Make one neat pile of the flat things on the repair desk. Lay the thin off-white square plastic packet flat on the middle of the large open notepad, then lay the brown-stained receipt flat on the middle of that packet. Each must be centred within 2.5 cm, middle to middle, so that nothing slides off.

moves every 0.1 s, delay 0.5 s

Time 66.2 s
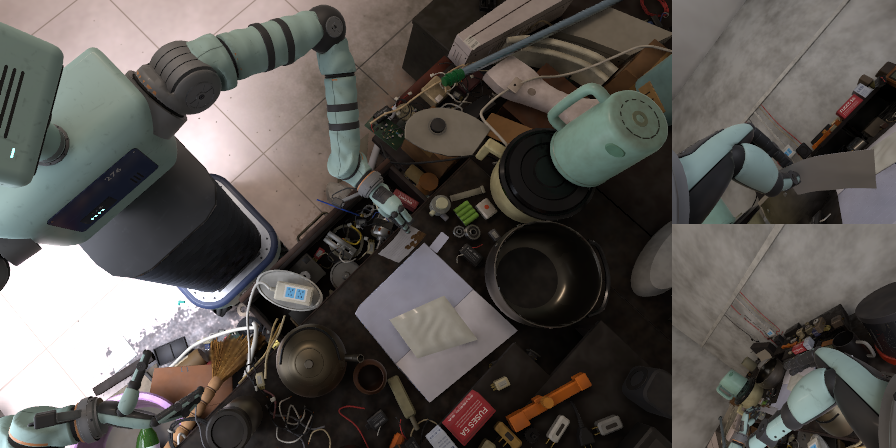C578 R436686229559509580577521440081t513490603i518589604m503590605e325711204 L540753300559557443459582539000t513471604i515460604m505463557e494708395

hold
hold
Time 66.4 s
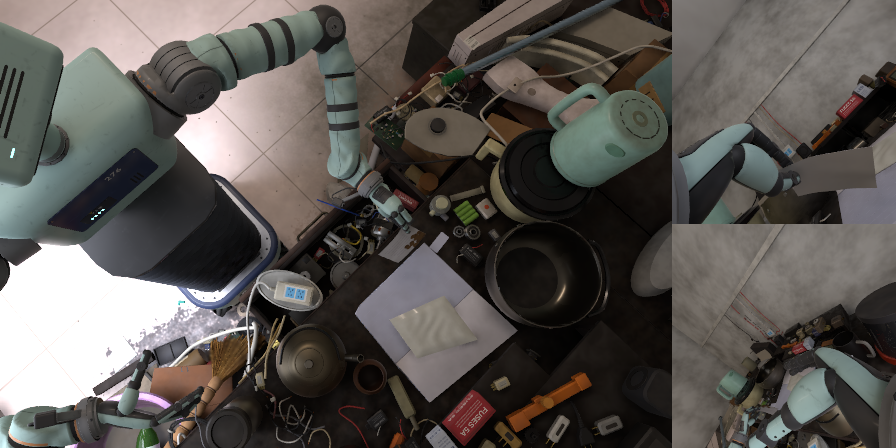C578 R436686229559509580577521440081t513490603i518589604m503590605e325711204 L540753300559557443459582539000t513471604i515460604m505463557e494708395

hold
hold
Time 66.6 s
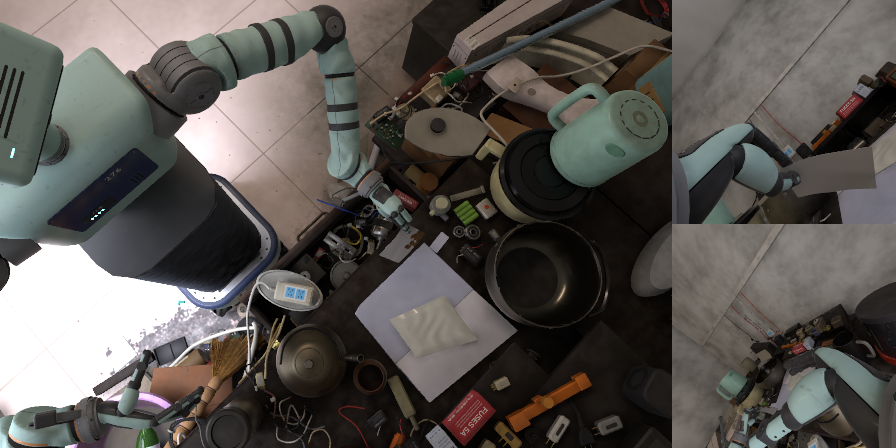C578 R436686229559509580577521440081t513490603i518589604m503590605e325711204 L540753300559557443459582539000t513471604i515460604m505463557e494708395

hold
hold
hold
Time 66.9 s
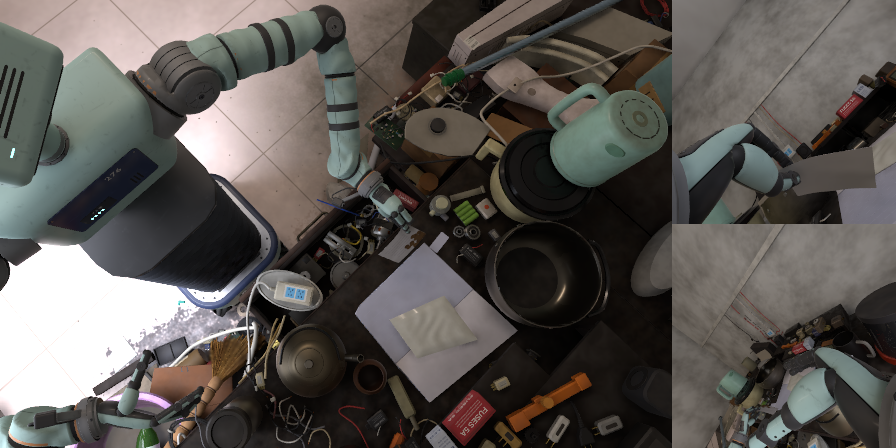C578 R436686229559509580577521440081t513490603i518589604m503590605e325711204 L540753300559557443459582539000t513471604i515460604m505463557e494708395

hold
hold
